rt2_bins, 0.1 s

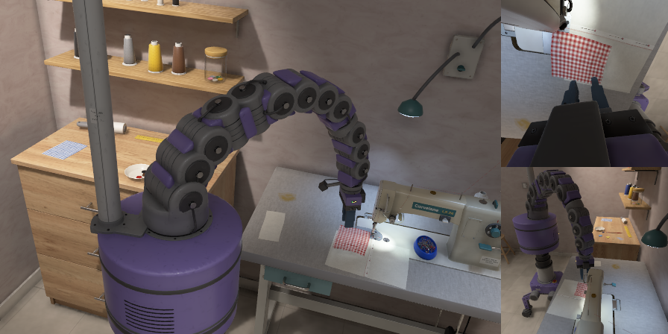R 430 -462 88, 1 -10 -100, -98 -22 1, 27. Base. Camera -817 -298 953, 86 12 -49, 18 -98 6

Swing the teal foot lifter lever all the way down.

0 136 130 136 120 127 120 212 128 128 128
